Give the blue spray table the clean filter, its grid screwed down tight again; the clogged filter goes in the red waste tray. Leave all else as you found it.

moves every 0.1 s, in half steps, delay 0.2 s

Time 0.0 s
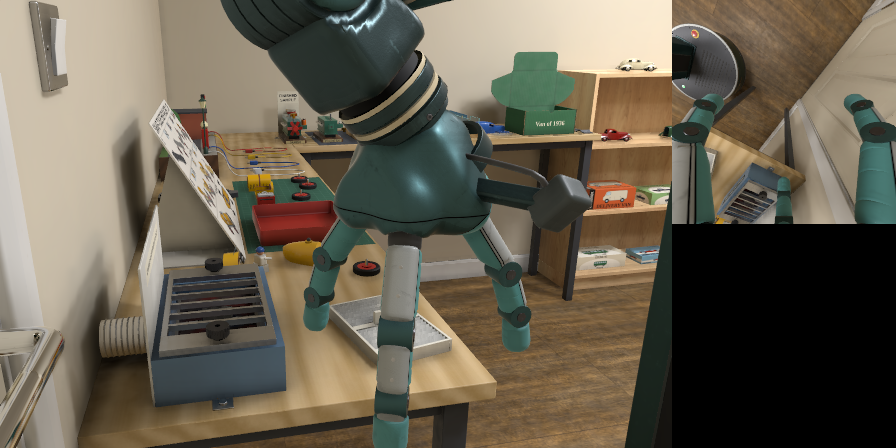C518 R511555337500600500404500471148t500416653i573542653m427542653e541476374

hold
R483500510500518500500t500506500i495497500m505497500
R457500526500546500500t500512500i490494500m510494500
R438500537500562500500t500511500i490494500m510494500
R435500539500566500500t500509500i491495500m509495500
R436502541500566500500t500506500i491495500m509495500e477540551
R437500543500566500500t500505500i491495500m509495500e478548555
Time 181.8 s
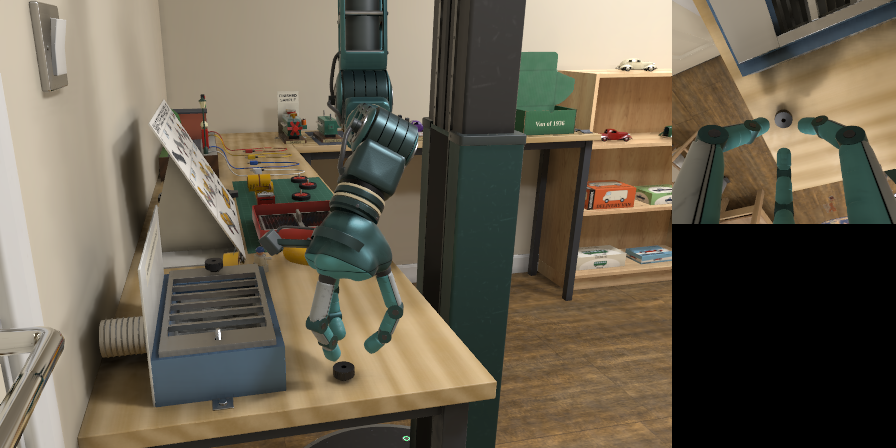C518 R503592408500600500561501579040t500471652i524514652m476514652e511529488

hold
B500500500
hold
hold
hold
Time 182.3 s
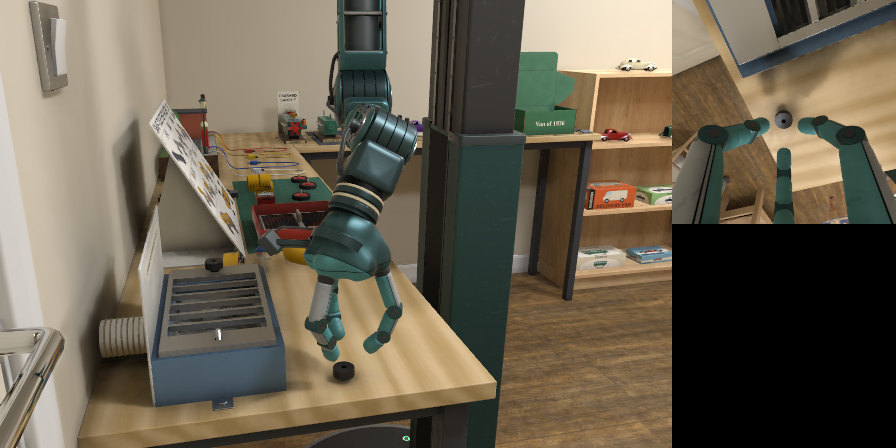C518 R503592408500600500561501579040t500471652i524514652m476514652e511529488

hold
R497520500
R494540499
R494542499
R497534500
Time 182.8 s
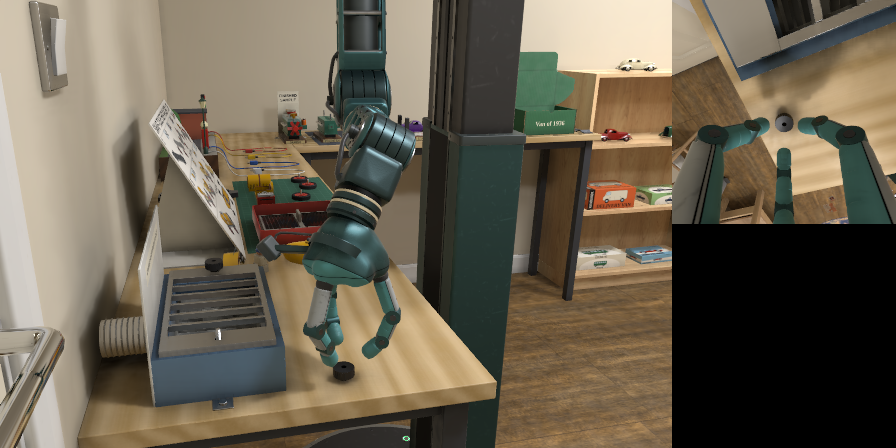C518 R503596408500600500561501579040t500471652i524514652m476514652e511529487

R500520500
hold
R501500502500500500500
hold
hold
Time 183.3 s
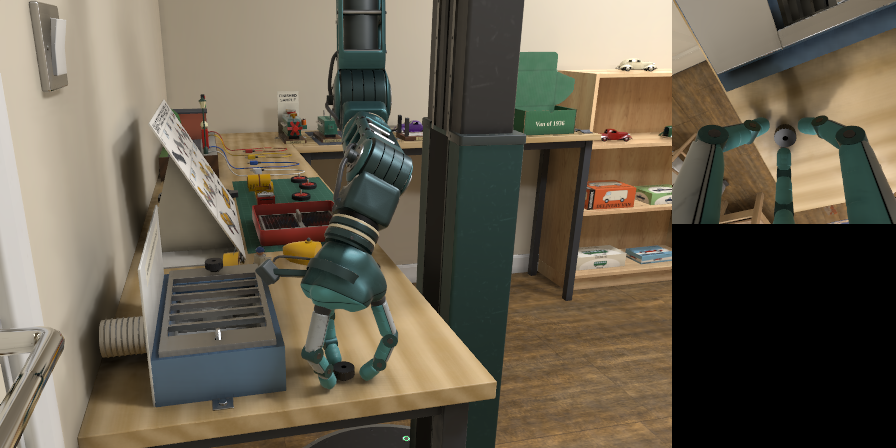C518 R502601408500600500561500579040t500471652i524514652m476514652e511528487

hold
Rt500505500i496498500m505497500
Rt500510500i491495500m509495500
Rt500511500i490494500m510494500
Rt500502500i496498499m504498499
Rt500506498i492495496m509495496
Rt500510495i486492492m514492492
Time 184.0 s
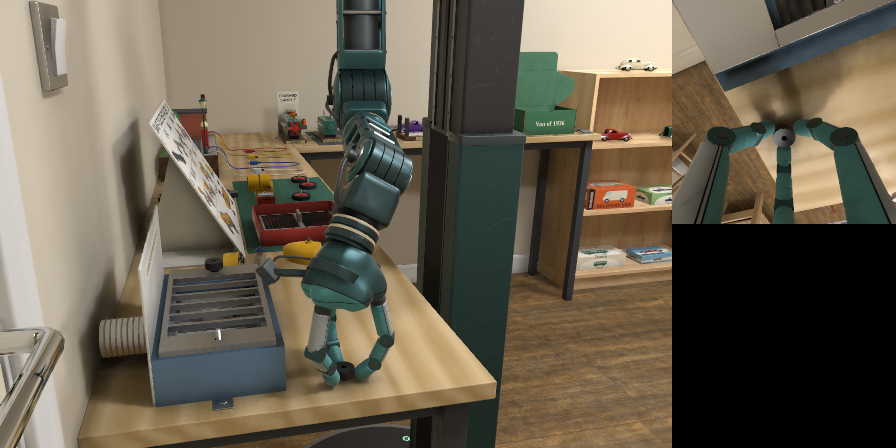C518 R502601408500600500561500579022t500481653i517510653m483510653e511528487

Rt500513494i485491492m515491491
hold
Rt500511495m514492492
hold
Ri485491492
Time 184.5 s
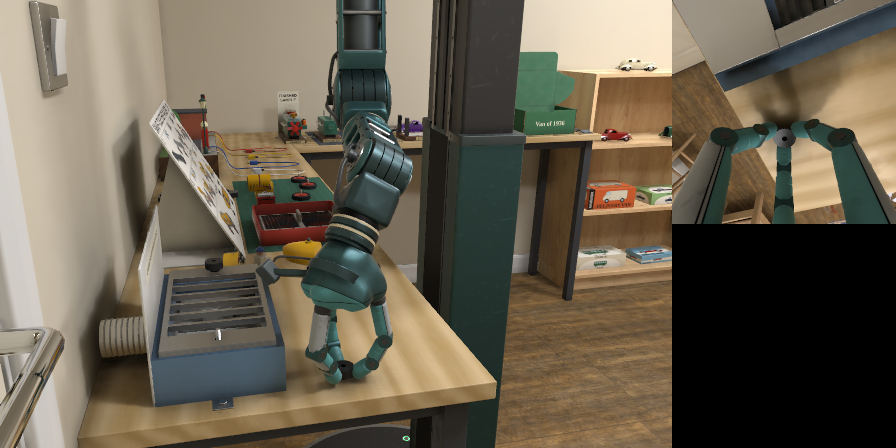C518 R502601408500600500561500579019t500482651i516509652m485509651e511528487

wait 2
R494476499
R487448499
R467426502
R444418501
R422426494
R406444489
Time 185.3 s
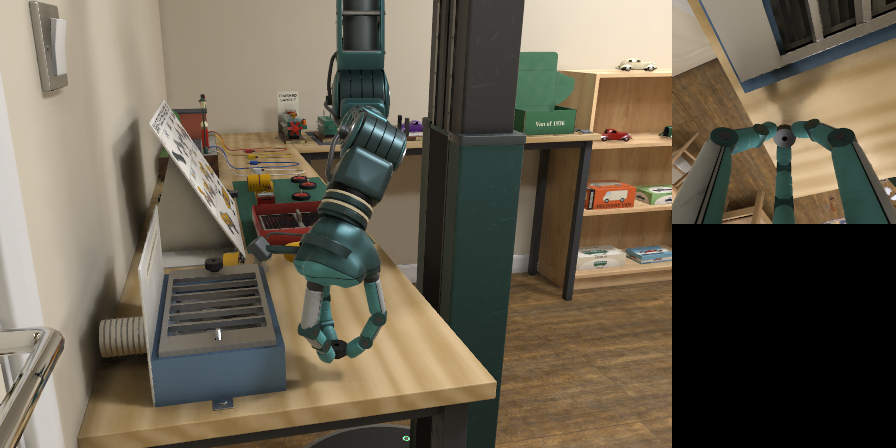C518 R497589408500600500561501579019t500482651i516509652m485509651e510529488

R397470483
R399488479
R416500482
R436502486
R467502494
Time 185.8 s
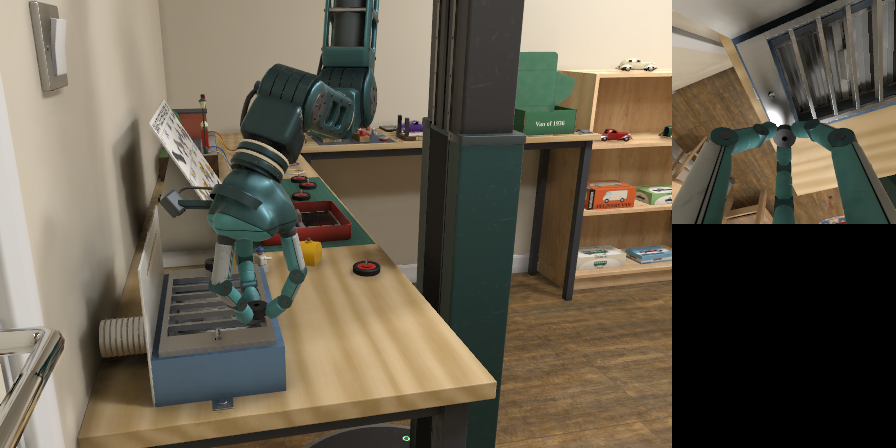C518 R472579404500600500561500579019t500482651i516509652m485509651e502526480

hold
hold
hold
hold
hold
